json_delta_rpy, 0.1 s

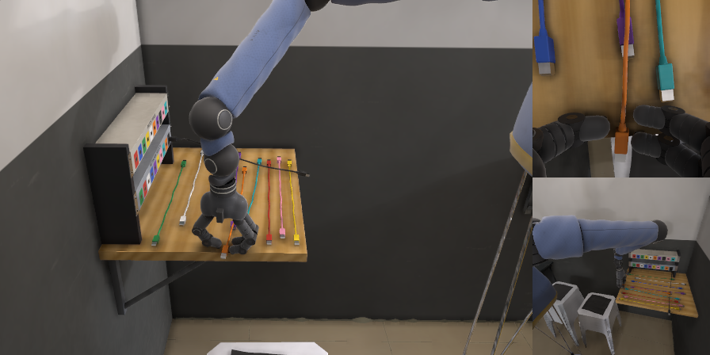R 692 -357 854, 0 -14 -99, -99 14 -2, 22, tips 0 -23 159, 15 21 160, -15 21 160. Base. Camera 593 594 1557, 0 -88 -47, -100 -1 1

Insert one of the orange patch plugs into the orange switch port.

{"arm": {"grip": 0.11, "thumb": {"thumb_x": 0.0, "thumb_y": 6.1, "thumb_z": -0.3}, "index": {"index_x": 0.0, "index_y": -5.1, "index_z": 0.1}, "middle": {"middle_x": 0.0, "middle_y": -4.6, "middle_z": 0.6}}}
